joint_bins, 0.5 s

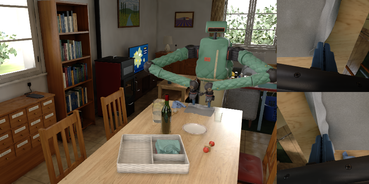R joints 75 40 -101 119 87 -80 -7, 535 -79 47, -31 2 -95, 95 -6 -31, 2. L joints 79 37 -105 117 89 -79 -13, 544 65 46, -31 2 -95, -95 6 31, 2. Torso joints 702. Base. Camera 2655 321 811, -87 -40 -30, -42 91 0

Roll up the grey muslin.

128 128 128 128 128 128 127 4 128 128 128 128 128 128 128 4 128 128 128 128
